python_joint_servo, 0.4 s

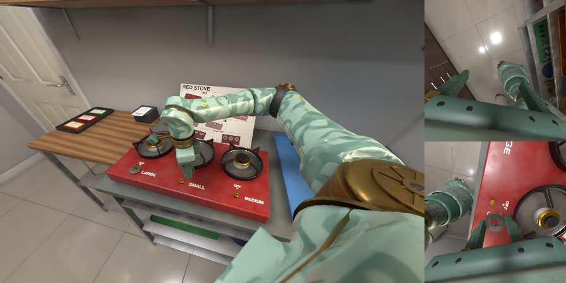R joints 96 48 -90 118 -126 109 -28, 421 -194 137, 1 0 -100, 89 -46 0, 43. L joints 158 73 -130 122 154 -121 86, 357 354 283, 0 0 -100, 0 -100 0, 110. Torso joints 333. Base. Head -41 40. Camera 133 -55 519, 58 -50 -64, -65 -76 0
right.servo_j([1.668, 0.844, -1.564, 2.064, -2.207, 1.901, -0.488])
right.gripper.move(0.043)
left.servo_j([2.756, 1.276, -2.276, 2.129, 2.694, -2.112, 1.502])
left.gripper.move(0.110)
torso.move(0.333)
base.move(0.000, 0.000, 0.000)
head.move(-0.709, 0.697)

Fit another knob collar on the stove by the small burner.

right.servo_j([1.660, 0.819, -1.565, 2.045, -2.212, 1.895, -0.479])
right.gripper.move(0.033)
left.servo_j([2.755, 1.276, -2.276, 2.128, 2.693, -2.112, 1.500])
